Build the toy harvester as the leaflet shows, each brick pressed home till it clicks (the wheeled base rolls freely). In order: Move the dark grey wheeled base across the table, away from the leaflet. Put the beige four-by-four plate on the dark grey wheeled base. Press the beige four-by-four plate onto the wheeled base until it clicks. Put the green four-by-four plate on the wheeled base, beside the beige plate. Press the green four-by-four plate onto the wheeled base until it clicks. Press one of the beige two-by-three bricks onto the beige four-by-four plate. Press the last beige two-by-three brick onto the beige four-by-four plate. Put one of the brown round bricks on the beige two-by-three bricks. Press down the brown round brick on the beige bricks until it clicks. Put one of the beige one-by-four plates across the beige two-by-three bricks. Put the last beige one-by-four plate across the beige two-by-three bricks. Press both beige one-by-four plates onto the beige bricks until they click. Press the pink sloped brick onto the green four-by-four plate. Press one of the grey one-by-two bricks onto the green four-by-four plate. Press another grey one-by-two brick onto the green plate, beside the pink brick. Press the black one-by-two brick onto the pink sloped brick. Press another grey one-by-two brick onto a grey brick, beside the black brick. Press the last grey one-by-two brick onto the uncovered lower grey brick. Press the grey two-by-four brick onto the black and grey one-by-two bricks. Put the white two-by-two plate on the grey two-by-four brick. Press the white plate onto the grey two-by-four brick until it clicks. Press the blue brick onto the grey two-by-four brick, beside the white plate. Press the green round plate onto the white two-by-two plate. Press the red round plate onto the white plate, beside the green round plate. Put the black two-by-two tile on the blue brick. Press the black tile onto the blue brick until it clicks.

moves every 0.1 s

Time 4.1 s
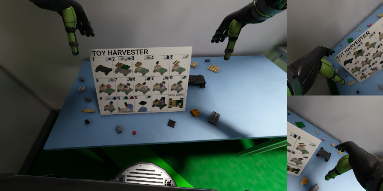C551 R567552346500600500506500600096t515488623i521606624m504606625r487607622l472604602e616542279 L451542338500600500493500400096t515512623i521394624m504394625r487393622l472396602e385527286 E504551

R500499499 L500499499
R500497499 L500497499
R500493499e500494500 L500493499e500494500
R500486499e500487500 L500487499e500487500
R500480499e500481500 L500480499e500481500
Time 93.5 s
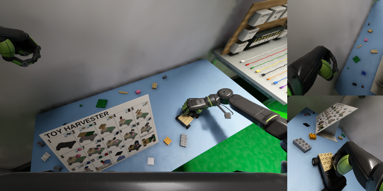C554 R559652325467594492406467501000t521544581i516552626m506543574r490540566l477538559e617587266 L408560326500600500483500402000t517460606i519449607m506456568r490459560l478459554e365546246 E500554

R509492490i500498499
R513496486i501497499
R512499487i500498499
R509500490
hold
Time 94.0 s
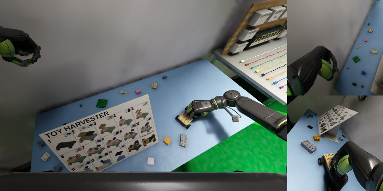C554 R564650320467594492406467501000t521544580i517546624m506543574r490540566l477538559e620583261 L408560325500600500483500402000t517460606i519449607m506456568r490459560l478459554e365546246 E500554

Ri500502501
Ri500502501
hold
hold
R499500498
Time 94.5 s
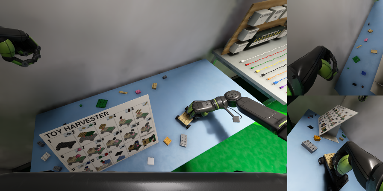C554 R564650320467594492406467501000t521544581i518548625m506543574r490540566l477538559e620583261 L408560326500600500483500402000t517460606i519449607m506456568r490459560l478459554e365546246 E500554

R496503498
R495507498
R497509499
R500509499
R500508499
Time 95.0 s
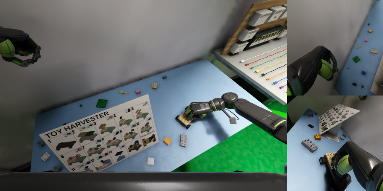C554 R563653319466594492406466502000t521544581i518547624m506543574r490540566l477538559e619585262 L408560326500600500483500402000t517460606i519449607m506456568r490459560l478459554e365546246 E500554

R500509499
R501512499i499501500
R501514499
R501516499i499502501
R501516499
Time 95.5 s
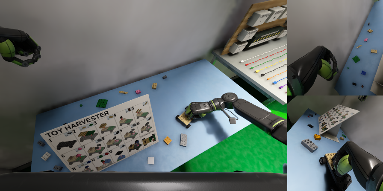C554 R563654321465593492406465501000t521544580i518546624m506543574r490540566l477538559e619586263 L408560326500600500483500402000t517460606i519449607m506456568r490459560l478459554e365546247 E500554

R501517498i499503501
R500518498i499503501
Ri499503501
hold
Ri499504501
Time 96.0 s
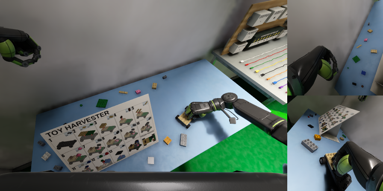C554 R563654321465593492406465501000t521544581i517547624m506543574r490540566l477538559e619587263 L408560326500600500483500402000t517460606i519449607m506456568r490459560l478459554e365546247 E500554

hold
hold
Ri499503501
hold
hold
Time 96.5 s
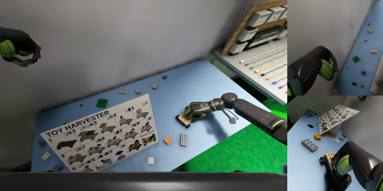C554 R563654320465593492406465501000t521544580i518546624m506543574r490540566l477538559e619587263 L408560326500600500483500402000t517460606i519449607m506456568r490459560l478459554e365546247 E500554

R501513499i499504501 L503511506500501500500t500500499i500499500m500500501r500500501l501501501
R501508499 L505523510500503500500t499507501i499491501m500500502r500500502l501501502
R500505499i499506502 L507537514499506500500t499514501i498482501m500501505l500501504
R500501499 L509546516500508500500t499516501i497480500m500500505r500500502l500501504
R500500500 L509551517501510500500t500513502m500500504r500500502
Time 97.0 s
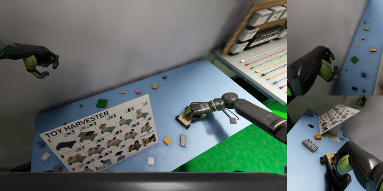C554 R563653319466594491406466501000t521544581i517549625m506543574r490540566l477538559e619586262 L411577331500600499473500404016t516475606i517430608m506456573r490459563l478461558e365548246 E500554

R500499500i499504501 L509551516501511500500t500507500r500500502
R499498500 L508552516501512500500i500499500r500500502
R499496500 L509552516501513500500t500500499
R499492500i499504501 L508553516501514500500i500501500
R500487500i499502501 L508552515501514500500r500501501
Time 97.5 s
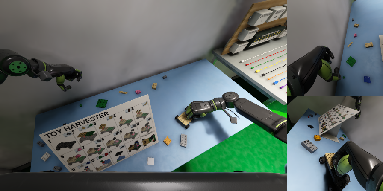C554 R563651319467594492406467501000t521544581i516553626m506543574r490540566l477538559e620585261 L416606341500600500450500413022t517479606i517428608m506456574r490459565l479461559e366552253 E500554

R501481500i501496499 L509552515501514500500
R501475502500501500500 L509552516501514500500r500501501
R502465507499506499500 L509552516501513500500
R504456513497512498500 L508551516501512500500e514519528
R505451517496517498500 L508551516501511501500e517521529
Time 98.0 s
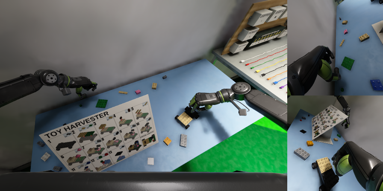C554 R564634324468594493406469514000t521544581i517548625m506543574r490540566l477538559e624577259 L421634350500600500431500428021t517478606i517428608m506456574r490460566l479461559e372561267 E500554

R505451518496521498500 L508551516501510501500e520526528
R506451518496523496500 L507548513500509500500e521528524
R507449518495525495500 L506541511501506500500
R508449514495527495500 L504531507501503500500
R510449509495528494500 L502521503
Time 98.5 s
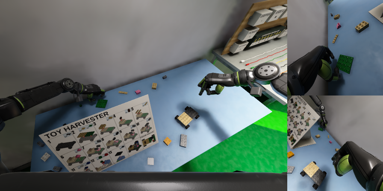C554 R568610332473596498418478552000t521544581i517548625m506543574r490540566l477538559e629563253 L424656356500600500423500436021t517478606i517428608m506456574r490460566l479461559e382575278 E500554

R513448503496528493500 L500510500
R515448499496528493500
R517449494496528492500 L500499500501500501500
R518451490496527491500 L500499500
R519452487497525492500
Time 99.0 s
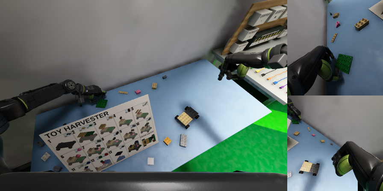C554 R578580331489599502456494590000t521544581i517548625m506543574r490540566l477538559e632552246 L424659357500600500423500437021t517478606i517428608m506456574r490460566l479461559e383577279 E500554

R519454486497522492500
R518458486497518493500
R515463488498514495500
R512472490498509496500
R508481493498505497500
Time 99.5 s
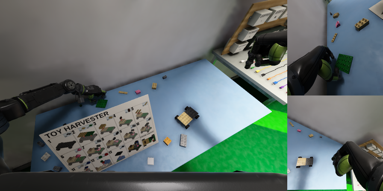C554 R587561325500600500482500598000t521544581i517548625m506543574r490540566l477538559e631550247 L424659357500600500423500436021t517478606i517428608m506456574r490460566l479461559e383577279 E500554

R504490496
hold
hold
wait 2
R499499499
R498499499 L499499499
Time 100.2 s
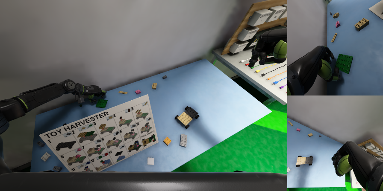C554 R587560324500600499483501598000t521544581i517548625m506543574r490540566l477538559e631550248 L424658357500600500423500436021t517478606i517428608m506456574r490460566l479461559e383576279 E500554

hold
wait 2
L499500500
L498502501500501499500
L498506501
L499511500
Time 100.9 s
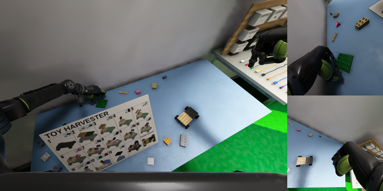C554 R587560324500600500483500598000t521544581i517548625m506543574r490540566l477538559e631550248 L423660357501600500422501437021t517478606i517428608m506456574r490460566l479461559e384578280 E500554

L500513499
L500510499
L500507499
L500504499
L500502499
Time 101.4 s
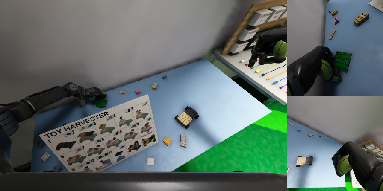C554 R587560324500600500483501598000t521544581i517548625m506543574r490540566l477538559e631550248 L423665357501600500422501437021t517478606i517428607m506456574r490460566l479461559e386581280 E500554

L499502499
hold
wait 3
L499500498t500495500i500504501
L499498498
Lt501496500
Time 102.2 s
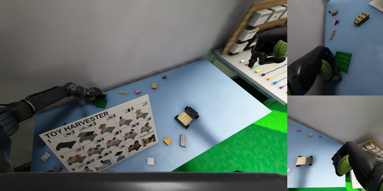C554 R587560324500600499483501598000t521544581i517548625m506543574r490540566l477538559e631550249 L423665357501600500422501437017t517475606i517431607m506456574r490460566l479461559e386581280 E500554

Lt501498500i501505500
Lt500501499i500502499
Lt500499499i501504498m500500498r500500498l500499499
Lt500498499m500500497r500500497l500499498
Lt500496499m500500497l501500497
Lt500496499i500504499m500500497r500500497l501500498
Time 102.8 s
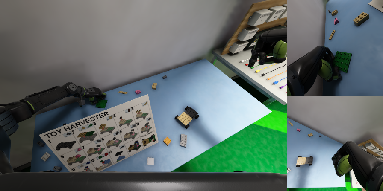C554 R587560324500600500483500598000t521544581i517548625m506543574r490540566l477538559e631550249 L423665357501600500422501437016t517475606i518433607m506456571r490460563l479460557e386581280 E500554

Lt500495499i500505499m500500497l500500498
Lt500495498m500500497r500499498l500499498
Lt500494498i501506498m500500497r500499498
hold
Lt500493497i501508497m500500498r500499498l500499498
L500498499
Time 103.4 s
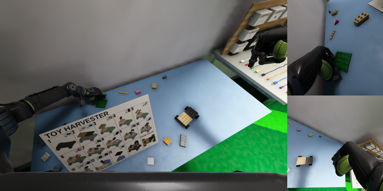C554 R587560324500600500483501598000t521544581i517548625m506543574r490540566l477538559e631550249 L423665357501600500422501437015t517475607i517433607m506456566r490459560l479459554e386581280 E500554

L500489499t501491497i502509497m500499498r500499498l500499498
L500477497
L499462493m500499498r499499498l500500498
L499452489
L500447487
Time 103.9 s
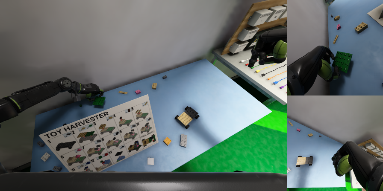C554 R587560324500600499483501598000t521544581i517548625m506543574r490540566l477538559e631550248 L423650354500600501422501437016t517475607i518433608m506455564r490458557l478459552e379573276 E500554

L500447486e483472485
L500447486i501509496m500500499r500499499e485474484
L500447485e487477483
L500446485e489481483
L500446485e491481485
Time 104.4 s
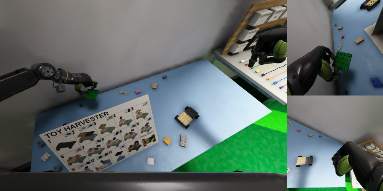C554 R587560324500600500483501598000t521544581i517548625m506543574r490540566l477538559e631550249 L423622347500600501422501437016t517475607i518433608m507455563r490457556l478459551e371559266 E500554

L500447485
R500499499 L500447485499501499500
L500449486
L500453487
L500462489
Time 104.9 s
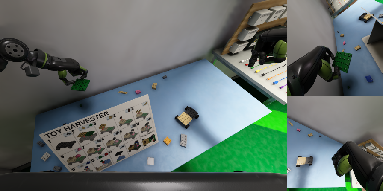C554 R587560325500600500483501598000t521544581i517548625m506543574r490540566l477538559e631550249 L423594339500600501422501438016t517475607i518433608m507455563r490457556l478459551e368552260 E500554

L500473492
L500485496
hold
hold
hold
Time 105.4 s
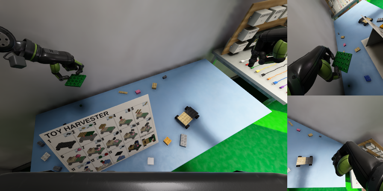C554 R587560325500600499483501598000t521544581i517548625m506543574r490540566l477538559e631550249 L423587338500600500422501438016t517475607i518433608m507455563r490457556l478459551e368551259 E500554

hold
hold
B500498500
B499492500
B497483500
B496473499
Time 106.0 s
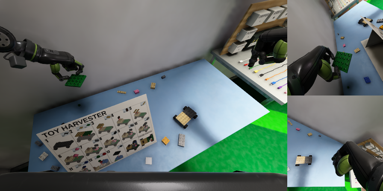C554 R588560324501600499483501598000t521544581i517548625m506543574r490540566l477538559e632550249 L423588337501600500422501438016t517475607i518433608m507455563r490457556l478459551e368551259 E500554

B495464499
B493457499
B492450500
B492445499
B492441499
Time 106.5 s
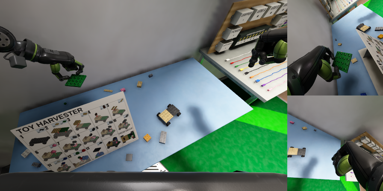C554 R587560324500600499483501599000t521544581i517548625m506543574r490540566l477538559e629550249 L423587337501600500422501438016t517475607i518433608m507455563r490457556l478459551e365551259 E500554

B491439499
B490438499
B490437499
B491439499
B491442499
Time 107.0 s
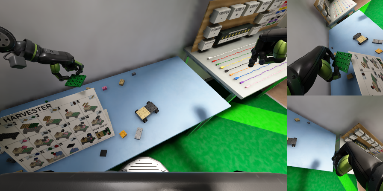C554 R587560325500600500483500598000t521544581i517548625m506543574r490540566l477538559e628550250 L423587337500600500422500438016t517475607i518433608m507455563r490457556l478459551e364551259 E500554

B492446499
B493451499
B494458499
B495466500
B496474500
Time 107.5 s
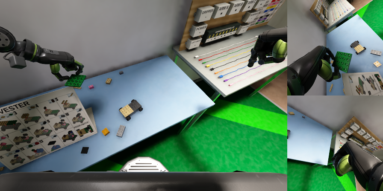C554 R586560325500600500483500598000t521544581i517548625m506543574r490540566l477538559e628550249 L422587338500600500422500438016t517475607i518433608m507455563r490457556l478459551e365551259 E500554

B497482500
hold
hold
hold
hold
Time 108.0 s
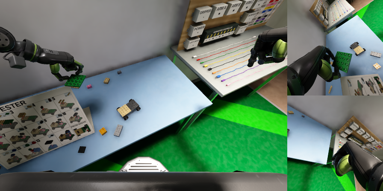C554 R587560325500600500483501598000t521544581i517548625m506543574r490540566l477538559e632550249 L423587338501600500422501438016t517475607i518433608m507455563r490457556l478459551e368551259 E500554

hold
hold
L502498498
hold
hold
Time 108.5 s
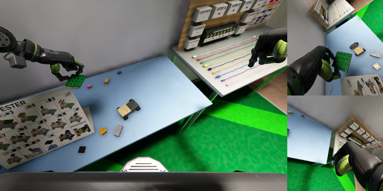C554 R587560325500600500483501598000t521544581i517548625m506543574r490540566l477538559e631550249 L423587337500600500422500438016t517475607i518433608m507455563r490457556l478459551e367551259 E500554

L506507501500502500500
L516515503500504500500t500491496l500499500
L526525505500507500500
L533532507500510500500
L536536508500512500500
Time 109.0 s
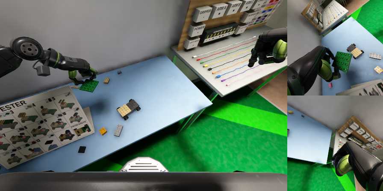C554 R587560325500600499483501598000t521544581i517548625m506543574r490540566l477538559e631550249 L435600341500600499415500448016t517475607i518433608m507455563r490457556l478458551e370554266 E500554

L536537508500514500500
L536536507500515500500
L537537508500516499500e523515533
L537537508500517499500e526517532
L536536508501517500500
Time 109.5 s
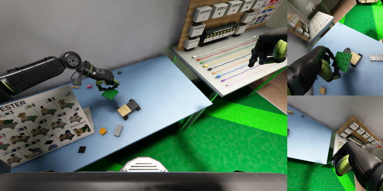C554 R587560324500600500483501598000t521544581i517548625m506543574r490540566l477538559e631550249 L453618345501600498404500472016t517475607i518433608m507455563r490457556l478458551e382563284 E500554

L536537508501516500500
L536537508500515500500
L536536508500514500500
L535536508501513499500
L531534507501511499500
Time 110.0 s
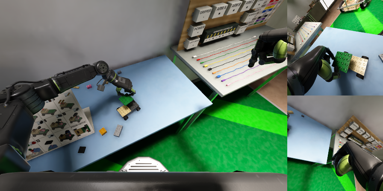C554 R587560324500600499483501598000t521544581i517548625m506543574r490540566l477538559e631550248 L474641350501600498400501502016t517475607i518433608m507455563r490457556l478458551e401576297 E500554

L526530505501508500500e535515514
L517524503
L508517502
L502509500
hold
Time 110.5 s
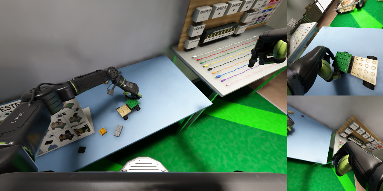C554 R587560324500600499483501598000t521544581i517548625m506543574r490540566l477538559e631550248 L481651352500600498400501507016t517475607i518433608m507455563r490457556l478458551e413582301 E500554

hold
hold
hold
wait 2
L498499498
L497500496499500499500
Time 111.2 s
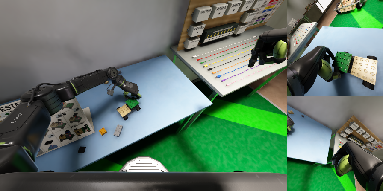C554 R587560324500600499483501598000t521544581i517548625m506543574r490540566l477538559e631550248 L481651352501600498400501507016t517475607i518433608m507455563r490457556l478458551e413582301 E500554

L497504496
L498511497499500500500
L499512498
L499507499
hold
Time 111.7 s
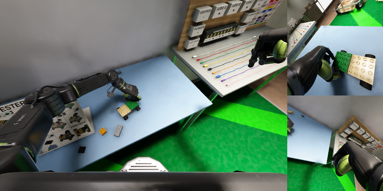C554 R587560324500600499483501598000t521544581i517548625m506543574r490540566l477538559e631550248 L480655351501600497400501507016t517474607i518433608m507455563r490457556l478458551e414584300 E500554

L499501499
L499501499
L499501499
hold
hold
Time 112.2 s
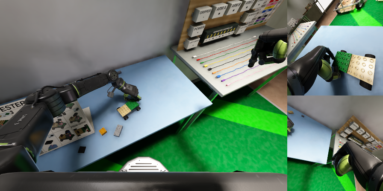C554 R587560324500600500483500598000t521544581i517548625m506543574r490540566l477538559e631550248 L480655351501600497400501507016t517474606i517433608m507455563r490457556l478458551e414584300 E500554

hold
hold
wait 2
L499500499
hold
hold
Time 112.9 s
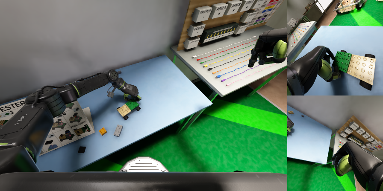C554 R587560324500600500483501598000t521544581i517548625m506543574r490540566l477538559e631550248 L481655351501600497400501507016t517474606i517433608m507455563r490457556l478458551e414584300 E500554

L498500499
hold
hold
hold
L499500499
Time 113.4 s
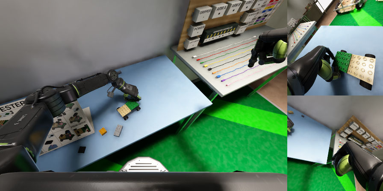C554 R587560324500600500483500598000t521544581i517548625m506543574r490540566l477538559e631550248 L480655351501600497400501507016t517474606i517433608m507455563r490457556l478458551e414584300 E500554

L500500498
hold
L499500499
hold
hold
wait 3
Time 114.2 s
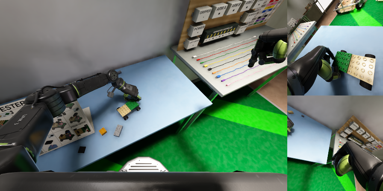C554 R587560324500600500483501598000t521544581i517548625m506543574r490540566l477538559e631550248 L480655351501600497400501507016t517474606i517433608m507455563r490457556l478458551e414585300 E500554

hold
L499499499
L499497499
L499496499
L500496499
L500496499
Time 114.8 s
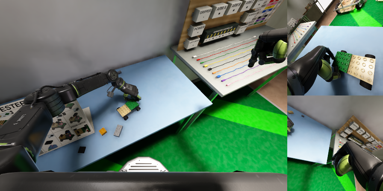C554 R587560324500600499483501598000t521544581i517548625m506543574r490540566l477538559e631550248 L480655351501600497400501507016t517474607i517433608m507455563r490457556l478458551e413584300 E500554

hold
hold
hold
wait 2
L499499499500500499500
L499500500500499498500
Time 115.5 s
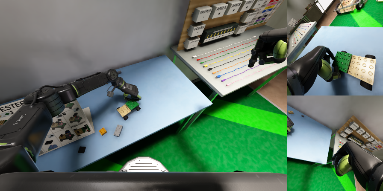C554 R587560324500600500483501598000t521544581i517548625m506543574r490540566l477538559e631550248 L480654351502600497400502507016t517474607i517433608m507455563r490457556l478458551e413584300 E500554

L499501500
L499501499
L499501499
L499502499
hold
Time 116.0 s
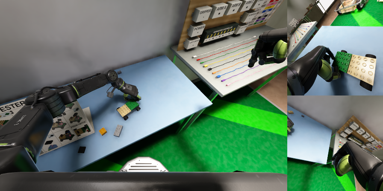C554 R587560324500600500483501598000t521544581i517548625m506543574r490540566l477538559e631550248 L480656351502600497400503506016t517474607i517433608m507455563r490457556l478458551e414585300 E500554

L500501499
hold
L499501498
hold
hold
